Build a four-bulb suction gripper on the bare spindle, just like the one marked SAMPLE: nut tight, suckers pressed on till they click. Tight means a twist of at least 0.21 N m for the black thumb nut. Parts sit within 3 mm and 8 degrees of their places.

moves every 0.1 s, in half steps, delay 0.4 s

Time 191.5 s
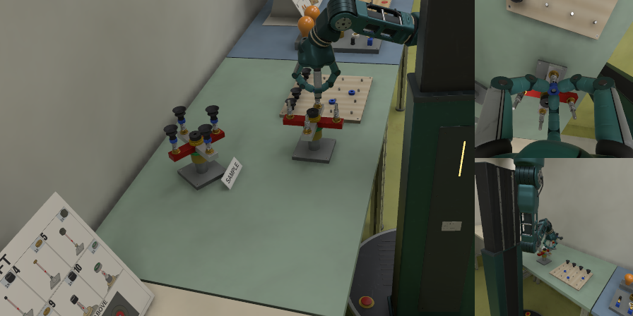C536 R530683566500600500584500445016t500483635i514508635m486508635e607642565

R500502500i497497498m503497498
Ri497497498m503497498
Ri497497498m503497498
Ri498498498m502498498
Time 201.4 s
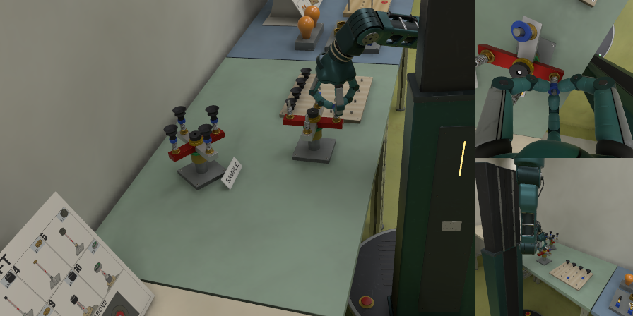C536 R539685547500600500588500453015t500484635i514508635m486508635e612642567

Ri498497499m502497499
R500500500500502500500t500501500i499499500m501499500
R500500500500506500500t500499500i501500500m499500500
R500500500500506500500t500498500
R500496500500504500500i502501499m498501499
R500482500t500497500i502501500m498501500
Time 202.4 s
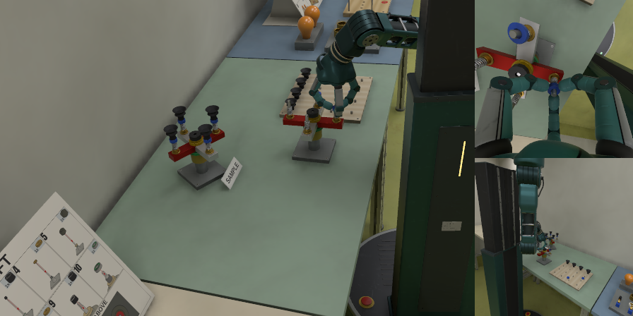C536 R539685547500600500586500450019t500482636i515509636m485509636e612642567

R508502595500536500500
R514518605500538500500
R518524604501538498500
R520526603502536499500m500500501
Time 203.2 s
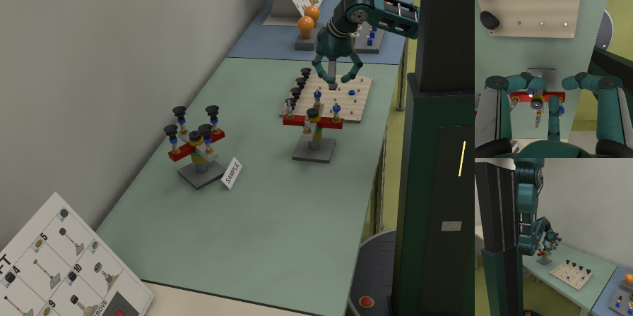C536 R543679572500600499566499425030t500477637i520511636m480512636e616642567

R537544593504534501500
R539552587502534499500
R539560579502532499500
R531564562502526501500
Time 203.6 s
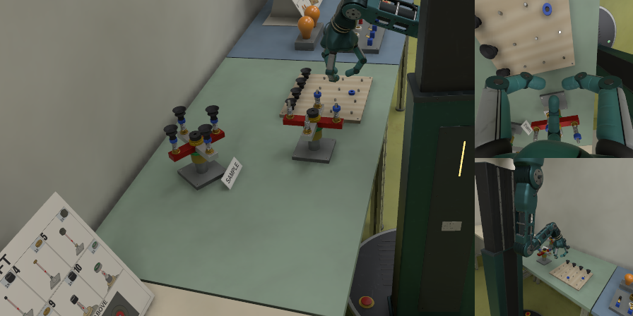C536 R549686593500600498544499410030t500476637i520511636m480512637e619642564

R523566545502520501500
R512556524
R504540509
R499520502
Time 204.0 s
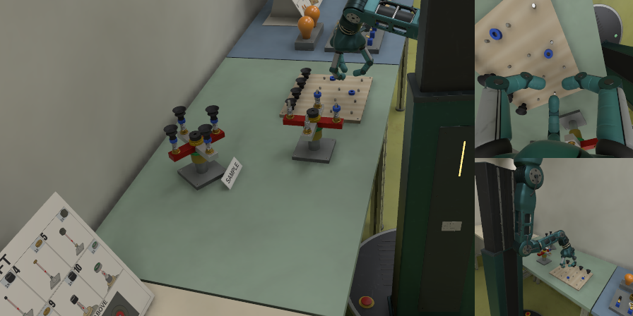C536 R557697611500600499521499402030t500476637i520511636m480512637e618642562

R500508500502502501500
hold
hold
R500510500
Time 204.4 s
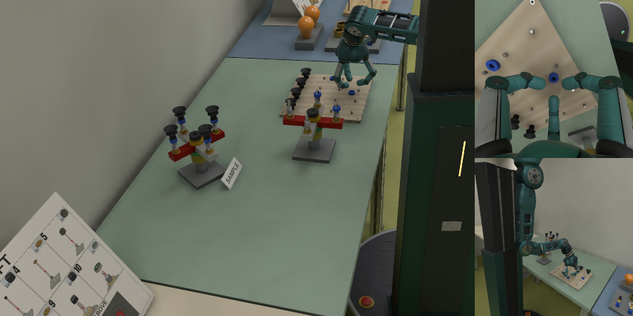C536 R560708617500600499512499401030t500476637i520511637m480512637e616642562

R500522500
R500528500
R500528500
R500520500
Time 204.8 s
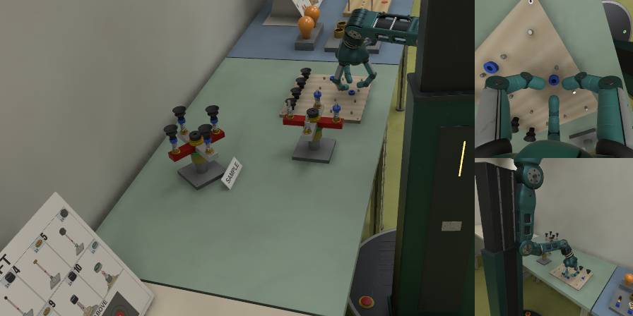C536 R560709617500600500511500401030t500476637i520511637m480512637e616642562

R500512500
R500506500
hold
hold
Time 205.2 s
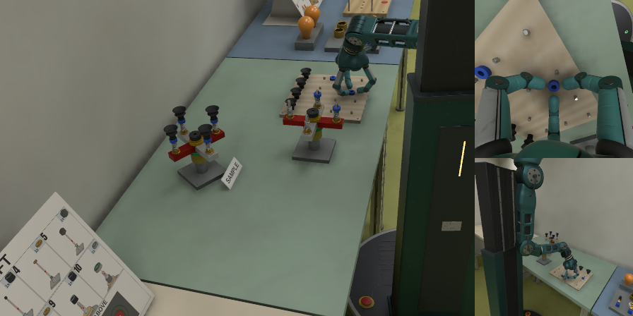C536 R560715617500600500512500401030t500476637i520511636m480512637e615642563

Rt500505500i496498500m505497500
hold
Rt500505500i496498500
Rt500504500i496498500m504498500
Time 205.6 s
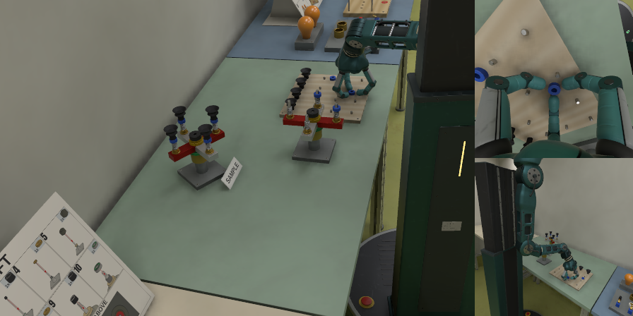C536 R560716617500600500512500401030t500477637i520511636m480512637e615642563

Rt500503500i496498500m503498500
Rt500499500i499500500m501500500
Rt500500499i498499498m503498498
Rt500502497i496497496m505497496
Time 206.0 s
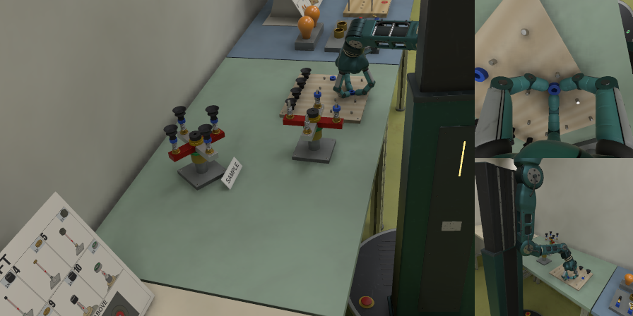C536 R560716617500600500511500401019t500482636i516509636m485509636e615642563

Rt500503498i496498497
Rt500503499i496497498
hold
Rm504497498
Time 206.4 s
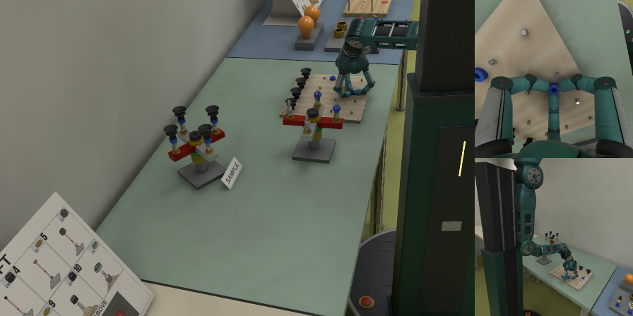C536 R560716617500600500512500401017t500483636i515508636m486508636e615642563

hold
hold
R500498500
R500494500
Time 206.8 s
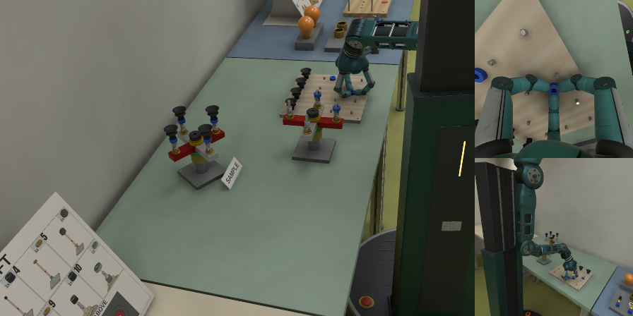C536 R560716617500600500512500401015t500483636i514508635m487508635e615642563

R500488500
R500484500
R500474500
R497462497500498500500
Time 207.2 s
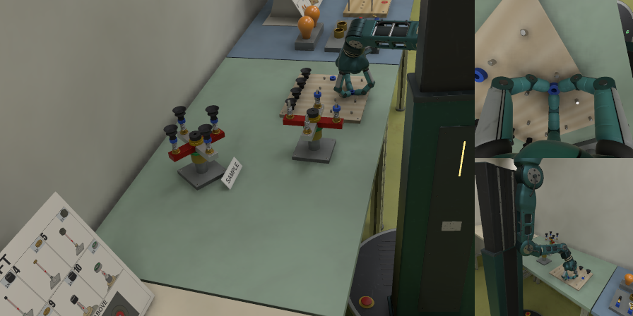C536 R560716617500600500511500401015t500483636i514508636m487508636e615642563

R487446486500492500500
R479436472500488500500
R464430455500482500500
R452432440499476498500
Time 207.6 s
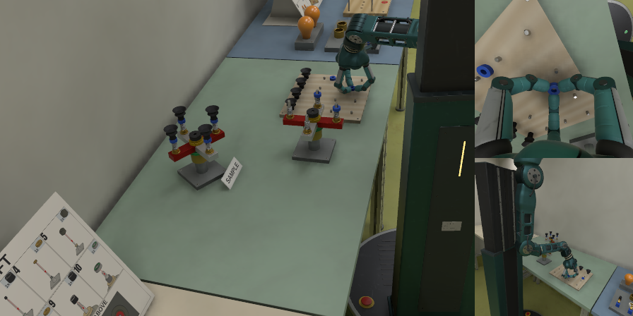C536 R561711617500600500512500401015t500483636i514508636m487508636e616642562

R444440431498472499500
R441446426498470499500
R439452424498470499500
R438456423498468499500
